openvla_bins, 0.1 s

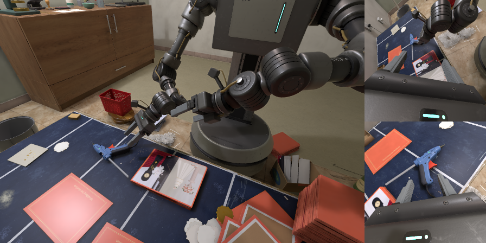R -224 69 728, -71 69 14, -41 -57 71, 61. L 13 -18 549, -70 25 67, 71 16 69, 90. Camera 572, 3 -79 -61

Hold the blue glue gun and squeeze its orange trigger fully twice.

124 135 133 128 128 128 141 128 128 128 128 128 128 209
